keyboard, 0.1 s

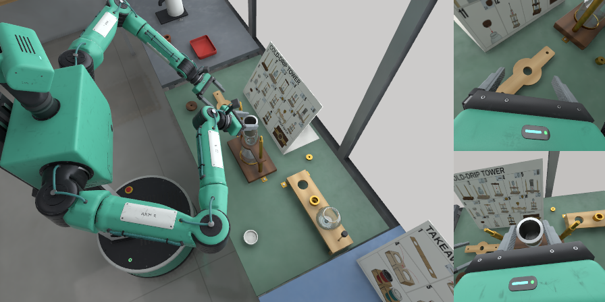R 11 928 653, 70 61 37, 48 -1 -88, 56. L -143 1156 959, 65 68 -35, -48 0 -88, 104. Base. Camera 1215, -7 87 49, 100 8 0

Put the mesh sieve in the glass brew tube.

R> d1 f10 x9
